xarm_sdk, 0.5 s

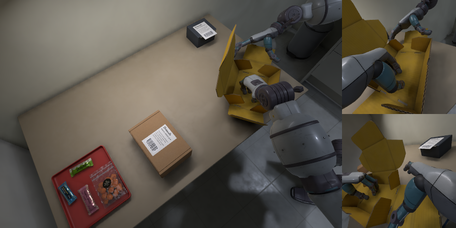R 713 -261 49, -8 82 -57, 100 6 -5, 119, tips 21 -44 130, 30 159 131, 6 160 132. L 696 -76 24, -12 -14 -98, -62 79 -4, 28, tips 22 -34 153, 30 -80 153, 6 -84 153. Base. Camera 867 478 776, 18 -42 -89, -95 -31 -4
right.set_servo_cartesian([712.8, -261.4, 49.5, -174.6, -55.3, 89.3])
right.set_gripper_position(850)
right.move_thumb(21.1, -43.9, 130.3)
right.move_index(29.7, 159.5, 130.6)
right.move_middle(5.6, 160.1, 131.7)
left.set_servo_cartesian([695.8, -76.0, 23.5, -177.9, -10.3, -142.3])
left.set_gripper_position(199)
left.move_thumb(22.4, -33.7, 152.5)
left.move_index(29.9, -79.7, 153.5)
left.move_middle(6.0, -84.3, 153.0)
base.move(0.0, 0.0, 0.0)

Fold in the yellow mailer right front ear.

right.set_servo_cartesian([701.0, -214.3, 34.8, -173.0, -58.8, 92.3])
right.move_thumb(21.6, -44.2, 129.8)
right.move_index(29.6, 159.5, 130.5)
right.move_middle(5.7, 160.1, 131.6)
left.set_servo_cartesian([695.4, -75.5, 7.5, -179.9, -10.5, -141.9])
left.set_gripper_position(78)
left.move_thumb(22.3, -38.7, 151.5)
left.move_index(30.2, -79.3, 153.3)
left.move_middle(5.8, -81.7, 153.6)
base.move(0.1, -0.1, 0.0)
